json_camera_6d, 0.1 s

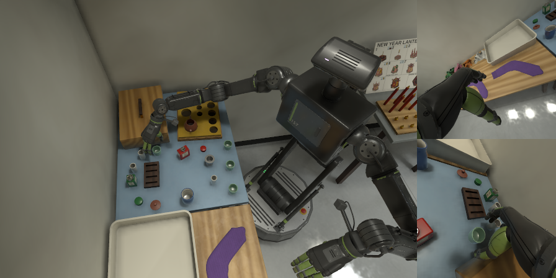R -272 35 1367, 0 55 83, -57 69 -45, 80, tips 15 -1 124, 24 95 125, 6 94 125, -10 40 66, -21 39 60. L 318 368 825, 1 55 84, 94 -30 18, 96, tips 15 12 123, 21 -106 124, 4 -106 125, -13 -107 122, -28 -104 102. Base. Camera 1236, 0 -54 -84
{"right": {"position": [-0.272, 0.035, 1.367], "rotation": [0.821, 0.475, -0.317, -0.571, 0.686, -0.452], "gripper": 0.080, "thumb": [0.015, -0.001, 0.124], "index": [0.024, 0.095, 0.125], "middle": [0.006, 0.094, 0.125], "ring": [-0.010, 0.040, 0.066], "little": [-0.021, 0.039, 0.060]}, "left": {"position": [0.318, 0.368, 0.825], "rotation": [-0.351, -0.781, 0.517, 0.936, -0.299, 0.184], "gripper": 0.096, "thumb": [0.015, 0.012, 0.123], "index": [0.021, -0.106, 0.124], "middle": [0.004, -0.106, 0.125], "ring": [-0.013, -0.107, 0.122], "little": [-0.028, -0.104, 0.102]}, "base": [0.000, 0.000, 0.000]}

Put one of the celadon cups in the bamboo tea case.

{"right": {"position": [-0.272, 0.039, 1.371], "rotation": [0.821, 0.476, -0.315, -0.571, 0.685, -0.453], "gripper": 0.080, "thumb": [0.015, -0.001, 0.124], "index": [0.024, 0.095, 0.125], "middle": [0.006, 0.094, 0.125], "ring": [-0.010, 0.040, 0.066], "little": [-0.021, 0.039, 0.060]}, "left": {"position": [0.318, 0.368, 0.825], "rotation": [-0.351, -0.781, 0.516, 0.936, -0.299, 0.184], "gripper": 0.096, "thumb": [0.015, 0.012, 0.123], "index": [0.021, -0.106, 0.124], "middle": [0.004, -0.106, 0.125], "ring": [-0.013, -0.107, 0.122], "little": [-0.028, -0.104, 0.102]}, "base": [0.000, 0.000, 0.000]}
